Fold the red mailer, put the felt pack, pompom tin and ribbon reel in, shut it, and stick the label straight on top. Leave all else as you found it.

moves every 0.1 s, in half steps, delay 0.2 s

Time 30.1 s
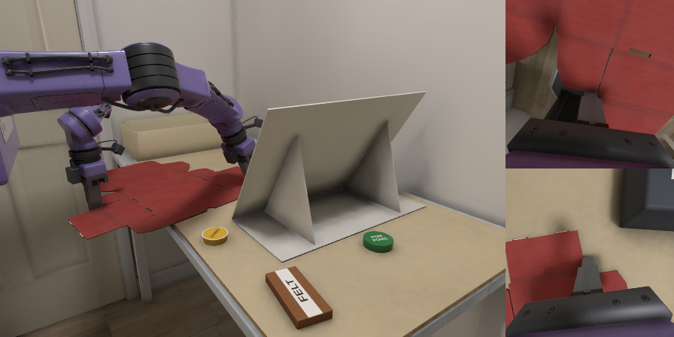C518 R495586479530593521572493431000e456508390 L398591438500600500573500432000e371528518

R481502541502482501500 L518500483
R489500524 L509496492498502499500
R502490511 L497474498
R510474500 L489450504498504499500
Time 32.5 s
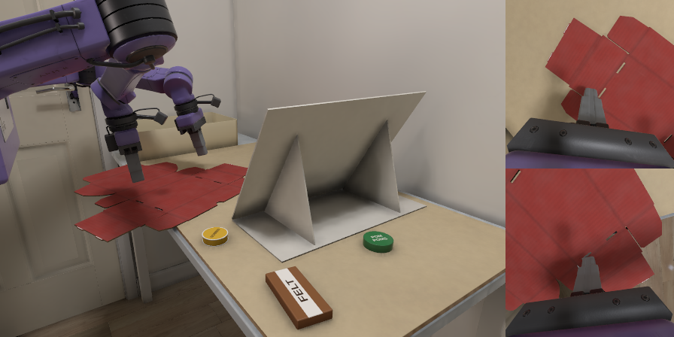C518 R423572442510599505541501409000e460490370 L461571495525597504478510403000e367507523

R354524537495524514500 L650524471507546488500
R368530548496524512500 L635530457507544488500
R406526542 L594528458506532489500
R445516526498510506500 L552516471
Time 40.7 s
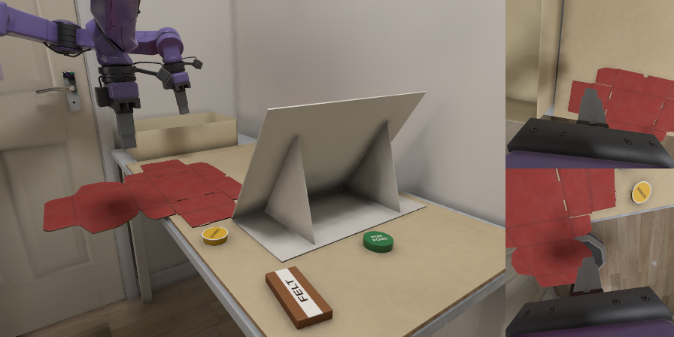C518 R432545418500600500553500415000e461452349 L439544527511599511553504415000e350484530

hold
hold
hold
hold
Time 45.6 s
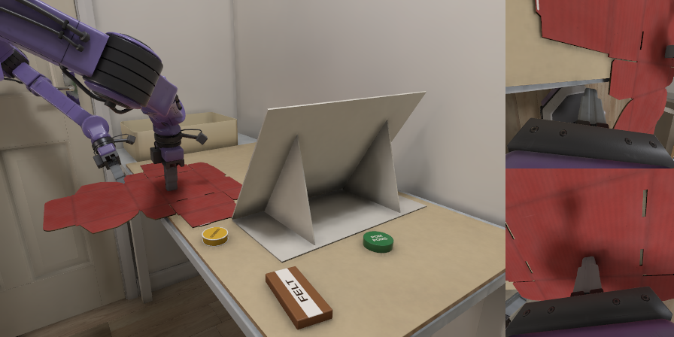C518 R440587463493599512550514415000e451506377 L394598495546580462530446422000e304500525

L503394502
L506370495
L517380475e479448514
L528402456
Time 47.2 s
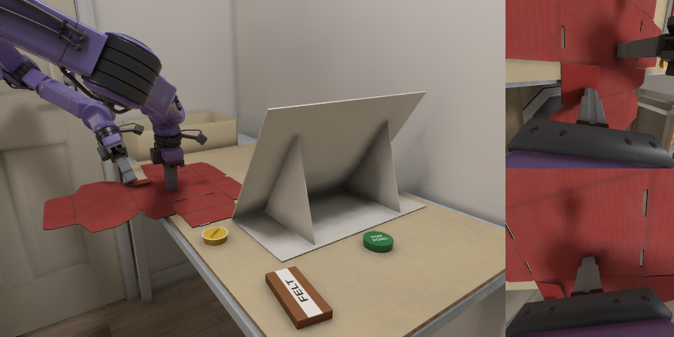C518 R440587464493599513550514415000e451506377 L410584471547580462530446421000e313508523

L447404543
R501498496 L449396547500500503500
R510466480509500502500 L491418536504500511500
R518432456519498502500 L543450520510498520500e545514507
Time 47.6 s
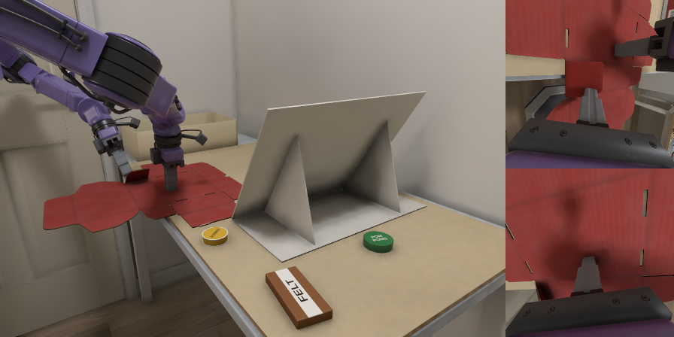C518 R440587464493599513550515415000e451506377 L404574476547580463530446421000e306497527

R525418424527498501500 L586480502517496528500e600564498
R527430395530496500500 L604500491519496532500e634580489
R524454373532496501500 L606514485520496533500
R520472364530496503500 L603528480520496533500
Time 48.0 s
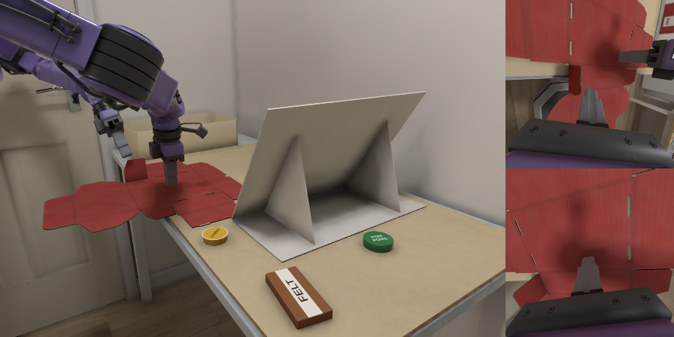C518 R442580458493598520551521416000e455503367 L408567479540585466535452420000e311498528

R515486358530496503500e465472311 L595542477520496533500
R512498358530496503500 L585556477520496533500
R501522363532496501500 L564576481520496533500
R491546370532496501500 L544588488520496530500
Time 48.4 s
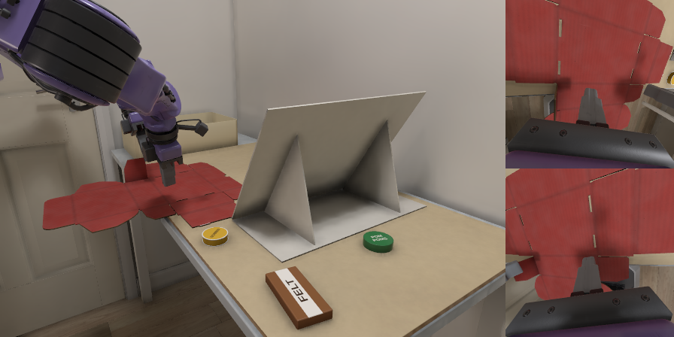C518 R445574438492593536552535422000e455499338 L425571476524594476544468416000e335508524

R478568380532496501500 L522582494514496521500
R474576392530496500500 L508562499
R480560424 L500538500
R489536459513500500500
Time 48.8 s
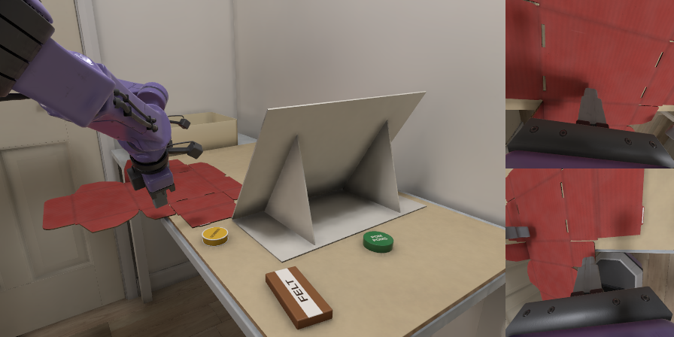C518 R445579417490585551554548431000e445494315 L434583474508599487550484415000e354512516

R496514485
hold
hold
hold
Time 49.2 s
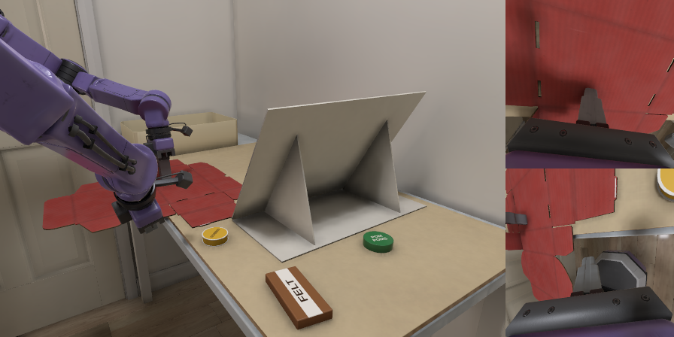C518 R442587408490580559554555436000e441492309 L434587474507599488550486415000e356513514

R495522524
R488546546
R482566564
R481572571
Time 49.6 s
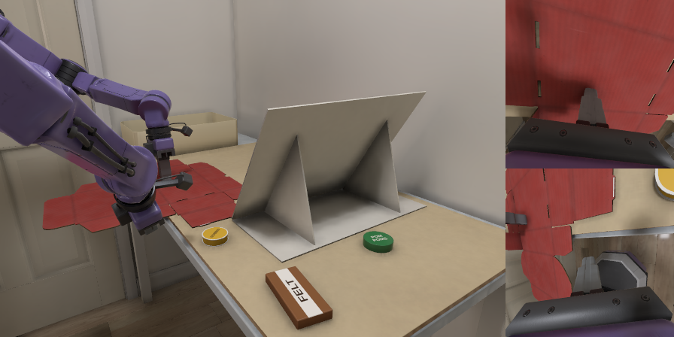C518 R442587408490580559554555436000e441492309 L434587474507599488550486415000e356513514

R481574571e498580566
R482564567
R491510541
R502448514
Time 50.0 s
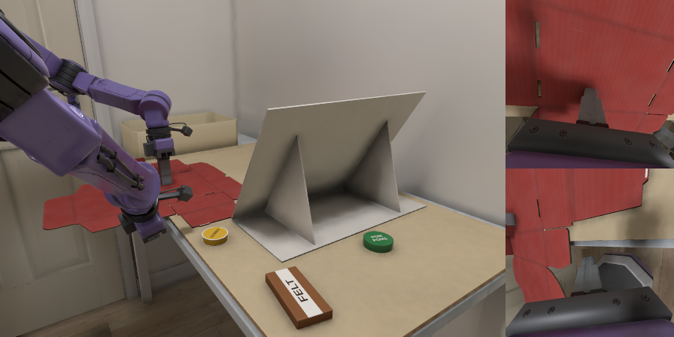C518 R439598418489580559554555436000e443503319 L434587474507599488550486415000e356513514

R504394501
R500370507
R487378528
R473400545
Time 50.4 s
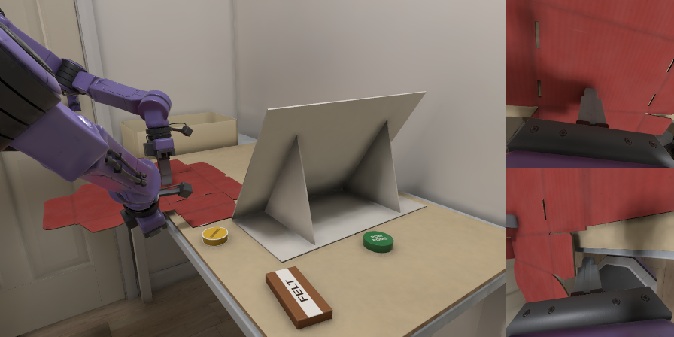C518 R438595423489580559554555436000e443505321 L434587474507599488550486415000e356513514

R464432561
R461460568e510530540
R458488571e506546552
R458510569e501554558
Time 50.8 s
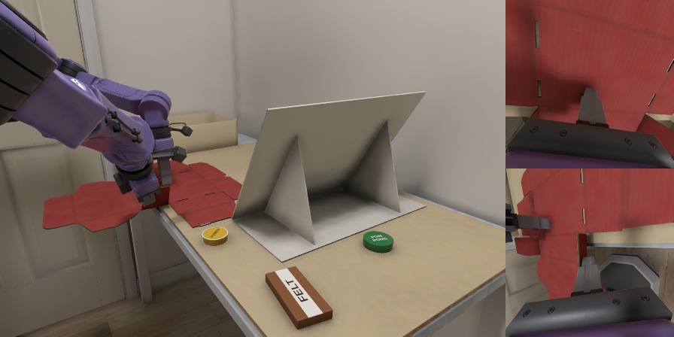C518 R435578428490580559554555436000e445500319 L434587474507599488550486415000e356513514

R464528561e496552555
R471536548
R482538534
R486536522
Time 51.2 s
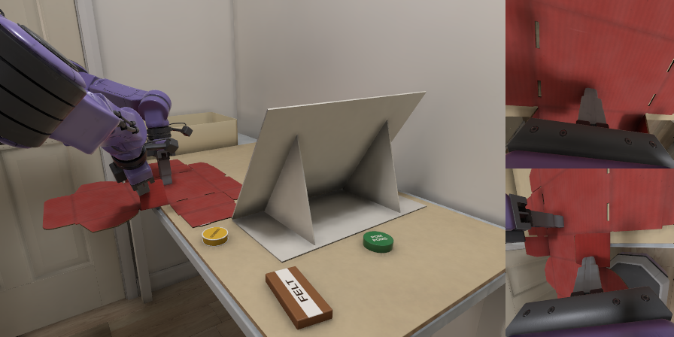C518 R429578439489580559554555436000e446508328 L434587474507599488550486415000e356513514

R492528514
R496512505
R503474480
R509436454
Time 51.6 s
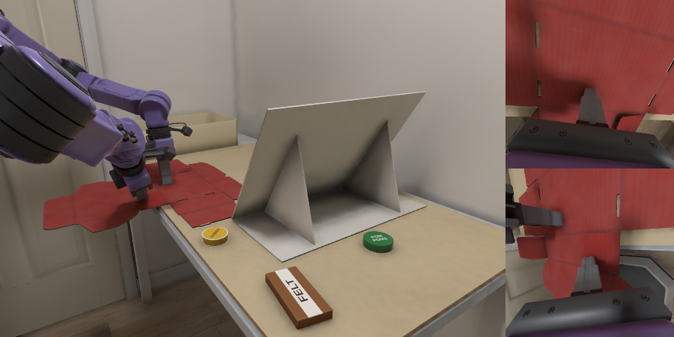C518 R426584444489580559554555436000e445513333 L434587474507599488550486415000e356513514

R513406432
R514398428498500496510 L499502502500500500510
R516424449493506482500 L499474502500500500508
R517458478488514463510 L499442502498504499511e495482516
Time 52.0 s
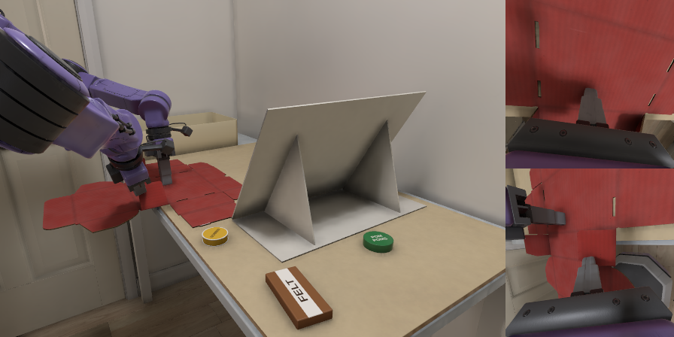C518 R427577439490580559554555436000e446507327 L434587474507599488550486415000e356513514

R520484503483522450500 L499412502492518497500
R522494514482526441510e501552558 L498396499486538492511
R524494515483528437500 L499392494480556490500
R523494512483528437510 L499392492477566488505
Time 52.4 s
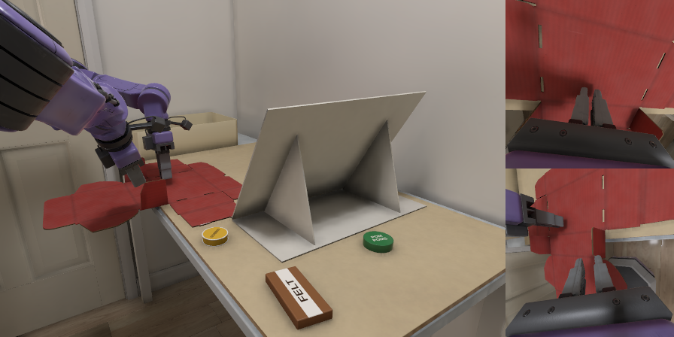C518 R430568432505583555558543430020e446502323 L434580474507599487548485414011e355510516

R522492511484528435500 L502392494474572488500
R520492513483528440500 L504392498472574487506
R513492510488520456500 L505394506472576487500
L508396516472576487506e518456513
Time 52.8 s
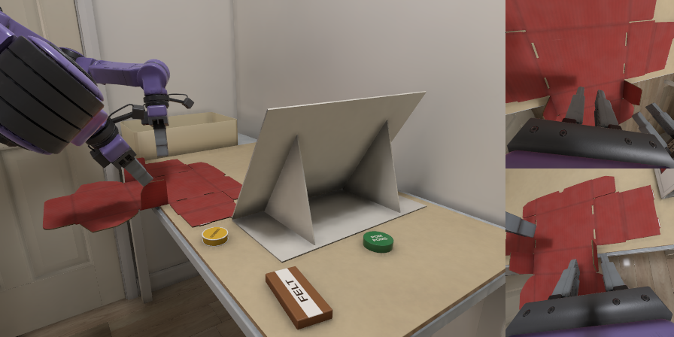C518 R433567434540581544557516419040e447511335 L434563473507596474517473405022e353503522

R502498501498506489500 L515400526472576487500
L522406537472576487505
L530418550474576485500
L533428563474576485506
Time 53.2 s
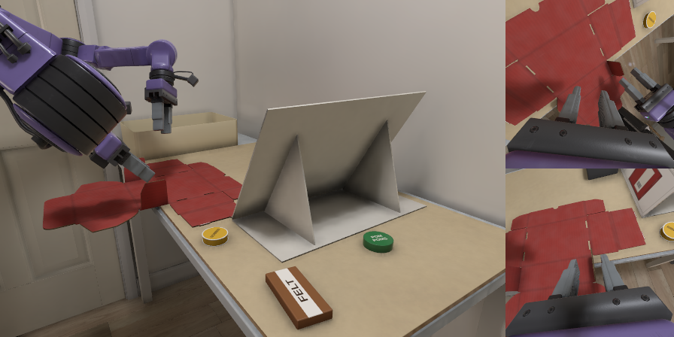C518 R435566436558573535551501414040e448514346 L435547475500591459476460412034e356496524

L538442572474576485500
L537452573474572485500
L529468555481554488500
L516482532
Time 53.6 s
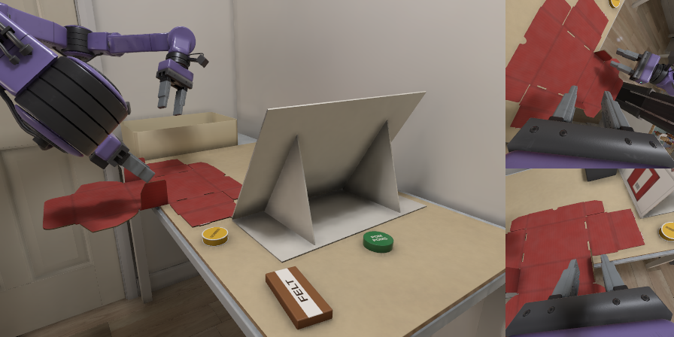C518 R435566436559573535551501414040e447514346 L440535484486585448441451436045e364486523

L506492512
hold
hold
L500500500500500500500
